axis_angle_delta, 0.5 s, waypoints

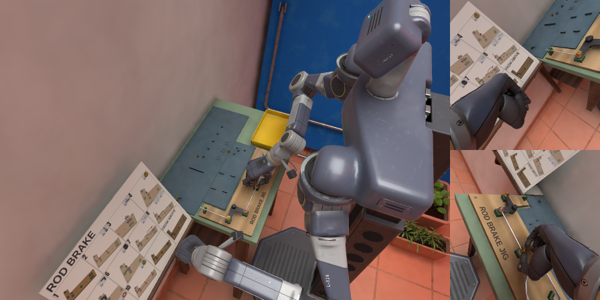R 289 -12 25, 1 0 -100, 84 54 1, 8, tips 17 31 107, 18 63 108, 7 43 74, -10 40 66, -21 39 60. L 362 338 66, -1 0 -100, -90 43 1, 0, tips 21 -44 80, 18 -47 124, 6 -44 74, -10 -40 66, -22 -39 60. Base. Camera 138 635 1005, 26 -59 -76, -92 -39 0

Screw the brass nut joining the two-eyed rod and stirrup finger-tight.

right position: 0.0 -0.1 -0.1; rotation: -0.06 0.10 0.99 3.4; gripper: 0.0; thumb: 0.0 0.5 0.0; index: 0.1 -0.8 0.0; middle: 0.0 0.0 0.0; ring: 0.0 0.0 0.0; little: 0.0 0.0 0.0
left position: 0.0 0.0 0.0; thumb: 0.0 0.0 0.0; index: 0.0 -0.1 0.0; middle: 0.0 0.0 0.0; ring: 0.0 0.0 0.0; little: 0.0 0.0 0.0
